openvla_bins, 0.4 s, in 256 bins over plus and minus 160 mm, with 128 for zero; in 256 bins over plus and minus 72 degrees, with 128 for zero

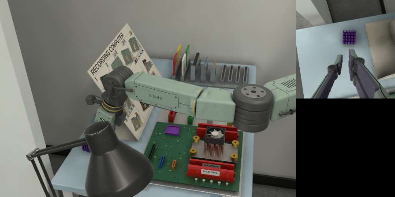R -145 126 1177, -26 71 65, 43 -51 74, 14. Base. Camera 809, -5 -84 -54

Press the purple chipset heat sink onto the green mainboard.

96 122 151 129 128 129 113 128 128 128
